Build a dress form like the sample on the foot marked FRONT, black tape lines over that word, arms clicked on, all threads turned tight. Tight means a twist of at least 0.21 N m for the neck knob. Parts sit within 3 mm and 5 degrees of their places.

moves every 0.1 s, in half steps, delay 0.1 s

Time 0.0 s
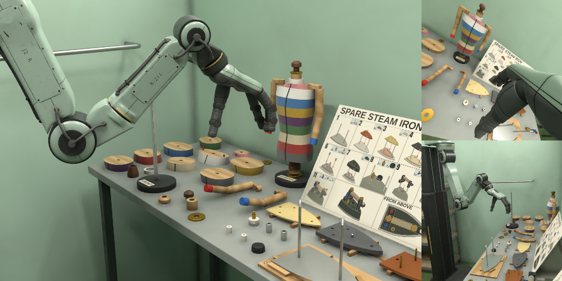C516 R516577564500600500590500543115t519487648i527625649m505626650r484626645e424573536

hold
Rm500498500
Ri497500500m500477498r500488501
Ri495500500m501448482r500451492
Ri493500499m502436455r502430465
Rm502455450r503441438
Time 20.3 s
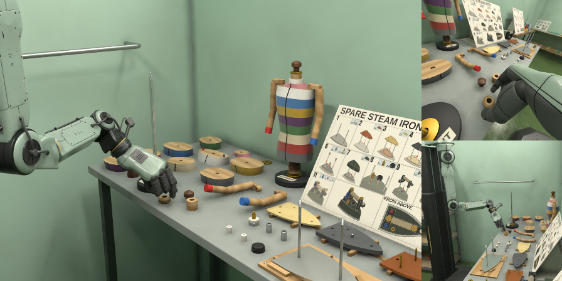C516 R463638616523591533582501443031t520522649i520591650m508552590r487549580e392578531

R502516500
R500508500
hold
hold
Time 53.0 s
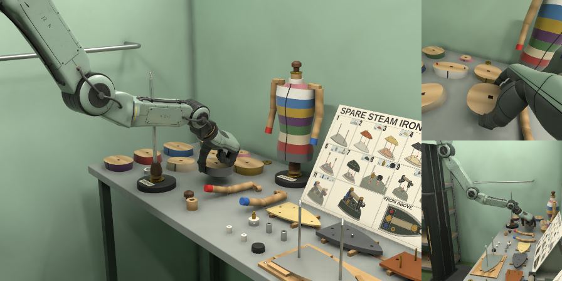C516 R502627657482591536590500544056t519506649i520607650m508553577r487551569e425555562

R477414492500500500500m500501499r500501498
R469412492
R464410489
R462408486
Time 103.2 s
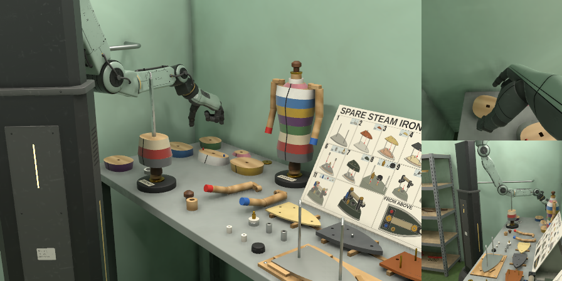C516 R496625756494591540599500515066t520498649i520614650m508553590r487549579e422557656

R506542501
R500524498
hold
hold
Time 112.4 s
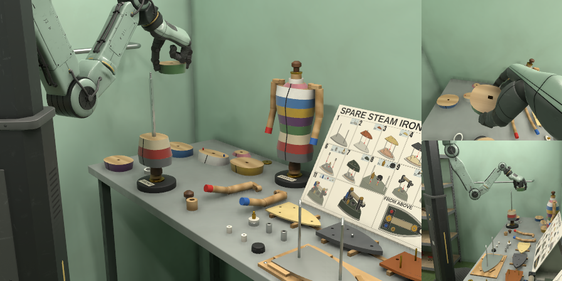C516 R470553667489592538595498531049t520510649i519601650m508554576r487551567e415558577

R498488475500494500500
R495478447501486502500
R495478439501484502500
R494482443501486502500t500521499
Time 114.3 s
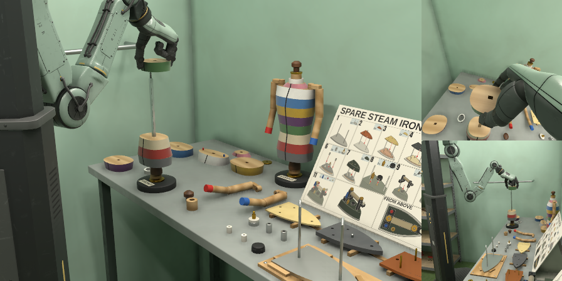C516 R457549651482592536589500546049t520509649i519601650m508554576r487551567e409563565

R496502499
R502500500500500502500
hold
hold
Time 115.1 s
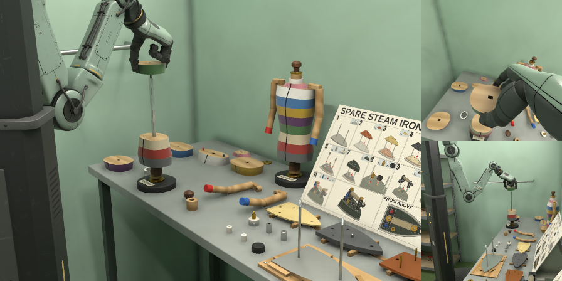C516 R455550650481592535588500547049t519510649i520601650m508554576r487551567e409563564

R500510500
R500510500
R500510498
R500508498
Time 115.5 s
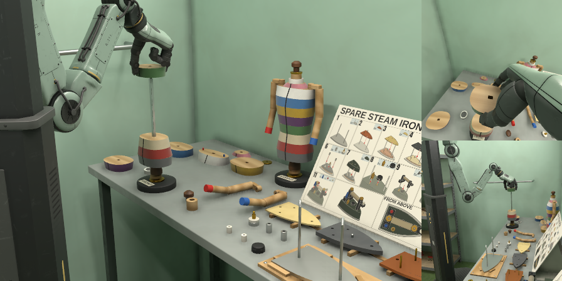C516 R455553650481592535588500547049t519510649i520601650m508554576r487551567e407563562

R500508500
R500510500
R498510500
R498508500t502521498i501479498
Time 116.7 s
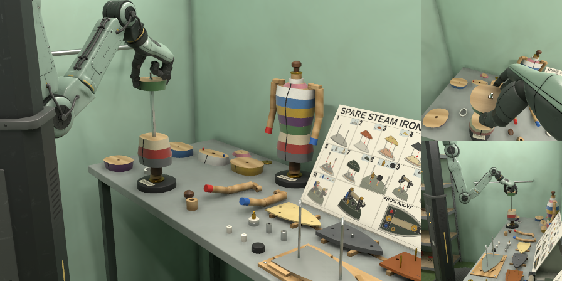C516 R455566650480592535588501548049t520510649i519601650m508554576r487551567e402565553

R500590500500498498500
R500592500502498499500
R500586498502498500500
R500574498500498500500
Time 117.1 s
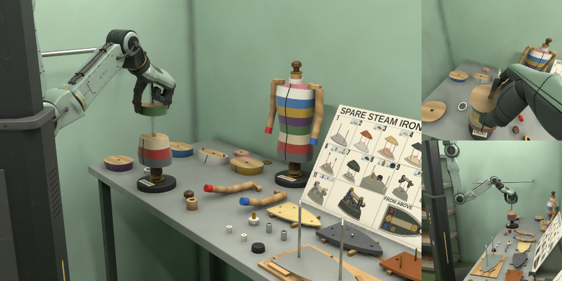C516 R455588650479592535587501550049t520510649i519601650m508554576r487551567e396566546

R500560500
R498546500
R498530500
R500514498
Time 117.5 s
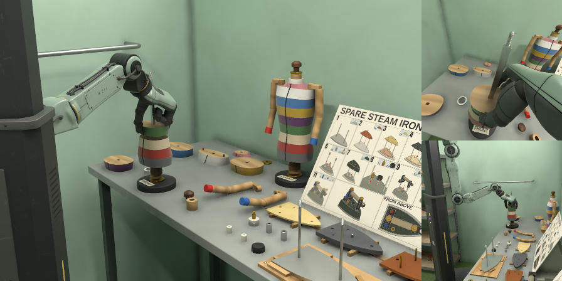C516 R455598650479592534587501550049t520510649i519601650m508554576r487551567e395566543

R500504500500498500500t501516499i502484499
Rt500505500i500495500
R500500500500500500500t500499500i500501500
hold
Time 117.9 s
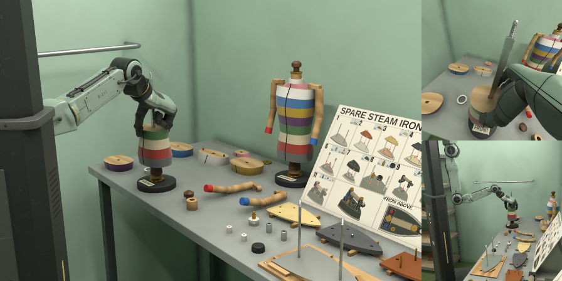C516 R455599650479592534586500551051t520508649i519602650m508554576r487551567e394566543

Ri500501500
Rt500499500
Rt500497500i500503500
Rt500493500i500507500m500499504r500499504
Rt500493500i500508500m500500507r500498506
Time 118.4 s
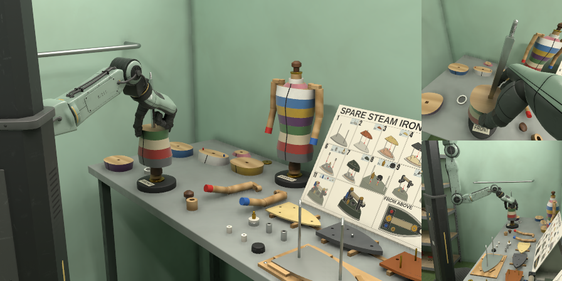C516 R455599650479592534586501551057t520505649i519607650m508554577r487551568e394566543

Rt500496500i500505500m500500507r500499506
Rm500500507r500499507
Rm500499506r500499506
Rm500499505r500499505
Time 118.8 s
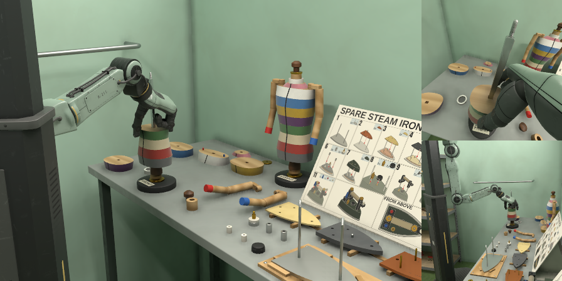C516 R455599650479592534586501551063t520501649i519612650m508553586r487549577e394566543

hold
hold
R509468488t500497500i501503500r500500501
R518434478t500494500i501505500
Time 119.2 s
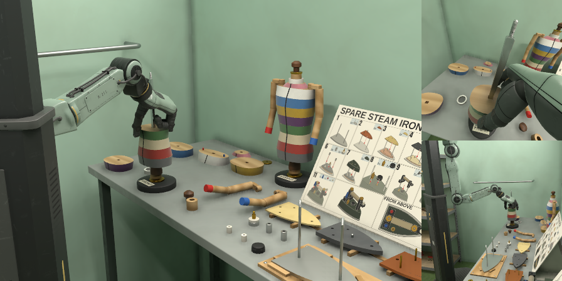C516 R456594649480592534586500550065t520499649i519614650m508552589r487548580e395566543

R522412479t500495500
R523404489500500500500i500502500
R519402507
R512402526
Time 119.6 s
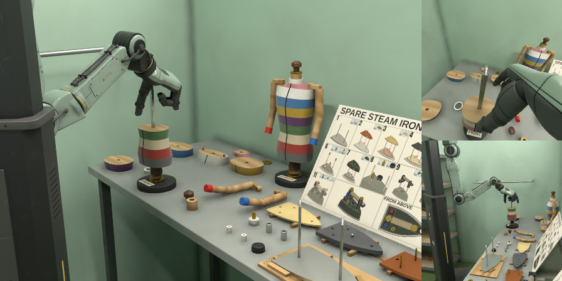C516 R461574648480591535586500550071t519495649i520617650m508552589r487548580e400566549

R504406542
R495414554500496500500
R479438569500494500500
R464468580500492500500
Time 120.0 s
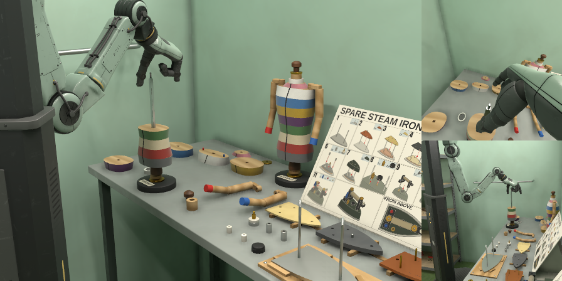C516 R458558661479592534585500553071t519495649i520617650m508552589r487548580e410563565

R451504581502494500500
R444534577502496500500
R444556567502496500500
R447566557502496500500
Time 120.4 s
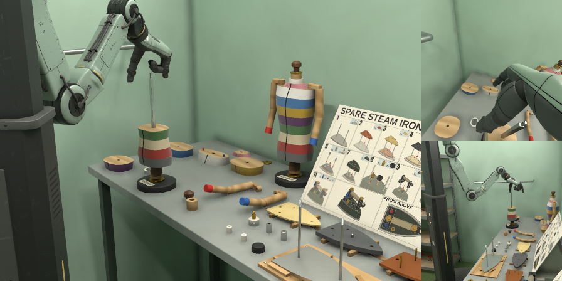C516 R448564676478591534583500556071t519495649i520617650m508552589r487548580e408561571

R449576547502496500500
R453582542502496500500
R453586538500496500500
R454590534500496498500
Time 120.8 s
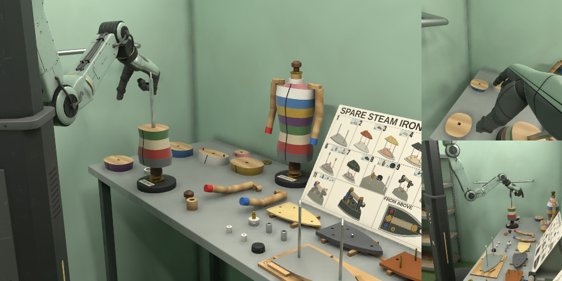C516 R436584687476592532581501559071t520495649i520617650m508552589r487548580e403562570

R457592531502494499500
R458594527502494500500
R461594525502494500500
R461594523502492500500
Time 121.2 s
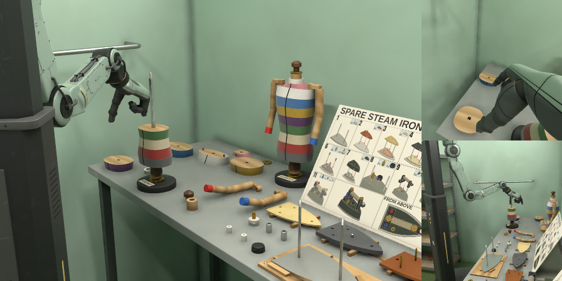C516 R428602693475592531578500562071t520495649i520617650m508552589r487548580e401562570

R464596522502492500500
R464594520502494500500
R469588517502496500500
R476578515502496500500
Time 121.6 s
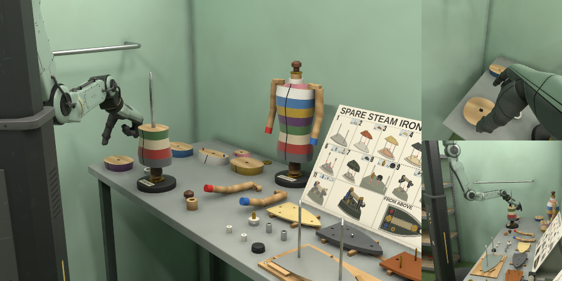C516 R420622698473591530575500566071t520495649i520617650m508552589r487548580e400561574

R484562508500496500500
R491544502
R498526500
hold
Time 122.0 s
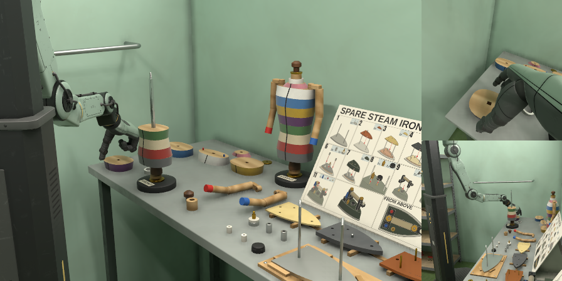C516 R417632699472591529574501568071t519495649i520617650m508552589r487548580e400560577

hold
hold
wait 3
R500510498
R500522498502498500500
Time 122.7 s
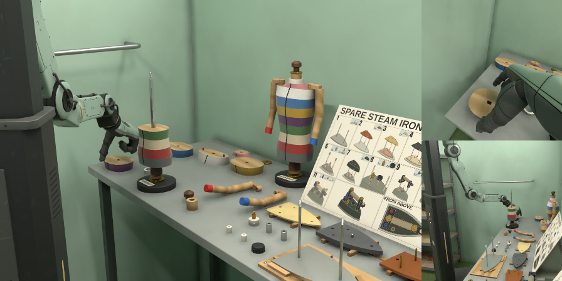C516 R417633699472591530574500568071t520495649i520617650m508552589r487548580e400560577

R500526498
R500526500
R500522500
R500516500
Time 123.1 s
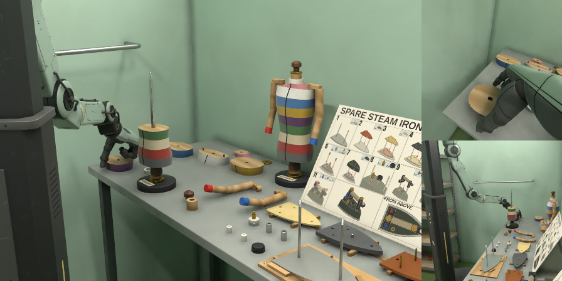C516 R417639699472591530573500568071t519495649i520617650m508552589r487548580e400560578

hold
hold
Rt500502500i500498500
Rt500505500i500495500
R500502500t500505500i500495500
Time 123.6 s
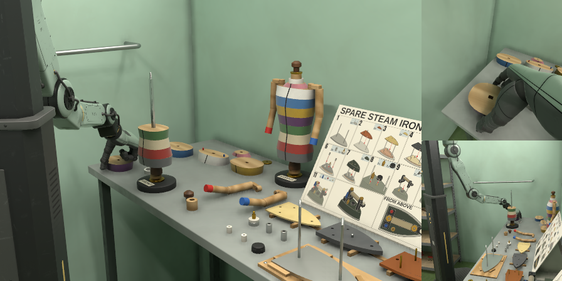C516 R417640699472591530573500568067t520497649i520614650m508552589r487548580e400559579

Rt500505500i500495500
Rt500505500i500495500
Rt500505500i500495500
Rt500505500i500495500
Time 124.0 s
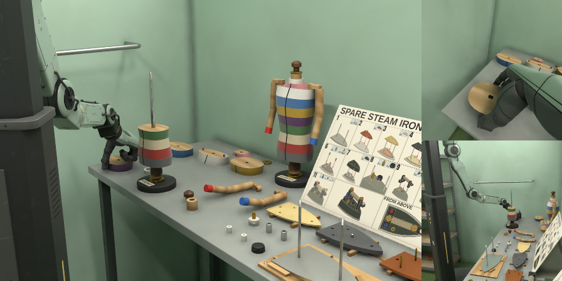C516 R417640699472591530573500568056t520504649i520607650m508552589r487548580e400559579

Rt500505500i499500500
Rt499500500i500499500
Rt500507500i500492500m500500499r500500499
Rt500514500i501483500m500500496r500500496
Rt501520500i501479500
Ri502480500m500500496r500500496
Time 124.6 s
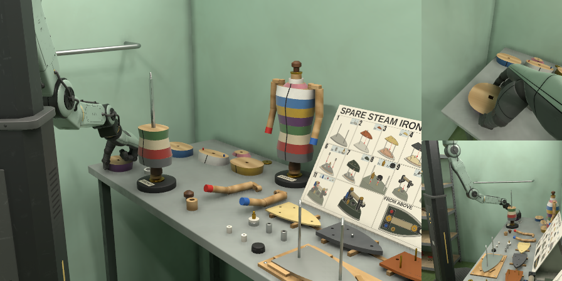C516 R417640699472591530573500568053t519507649i519604650m508553585r487549576e400559579

Rt501521499i502479499m500500496r500500497
Rm500500496r500500497
Rm500500496r500500497
Rm500500496r500501497
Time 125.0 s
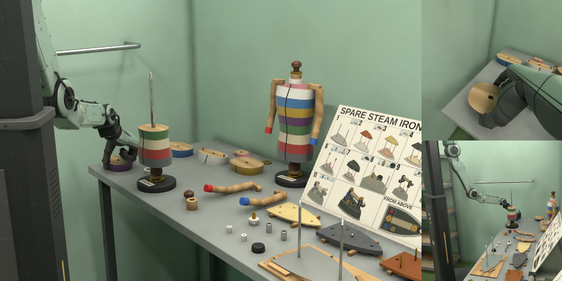C516 R417640699472591530573500568052t519507649i520604650m508553581r487549573e400559579

R500492500
R502464500m500501497r500501497
R504432501
R514412501
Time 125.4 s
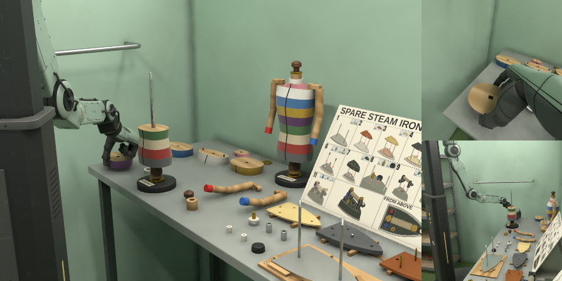C516 R418630699472591530573500568053t519507649i520604650m508554577r487550569e400560576

R527404500500502500500m500501499r500501498
R541406502
R549410502498502500500
R552412497498506500500
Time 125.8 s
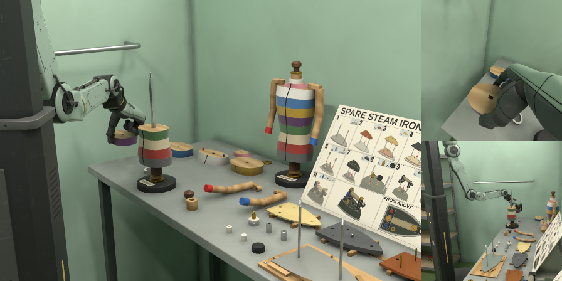C516 R426612699473591530574500567053t519507649i520604650m508554576r487551567e402561575

R552410490500508500500
R553412484500508500500
R554412481500506500500
R552412480500504500500
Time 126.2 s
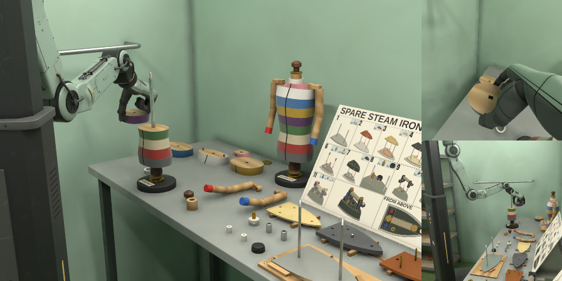C516 R439590695475591533578499562053t519507649i520604650m508554576r487551567e405560575

R552414480498504500500
R554416474
R553416468
R550424455
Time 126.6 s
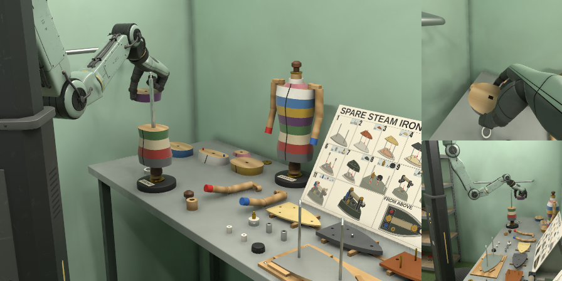C516 R449574690476591533579499561053t519507649i520604650m508554576r487551567e410559578

R549428444
R547434433
R545440427
R542448424
